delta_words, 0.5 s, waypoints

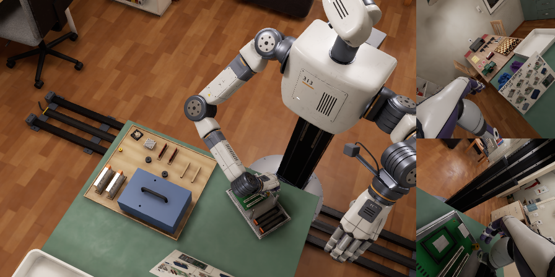R 273 1426 614, 28 95 -16, 70 -9 71, 20, tips 15 30 124, 24 65 125, 7 64 126, -10 41 64, -22 39 57. L 336 884 285, 0 100 0, 62 0 79, 96, tips 15 12 123, 21 -106 124, 4 -106 125, -13 -107 122, -28 -104 102. Base. Camera 1487, 2 86 51, 100 -3 0

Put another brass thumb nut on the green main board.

R left 31 up 10 away 11 tipaway 1 cw 8 tipleft 1 open 1t500499500i500500500m500500500r500499502l500500502 L right 0 B500500500
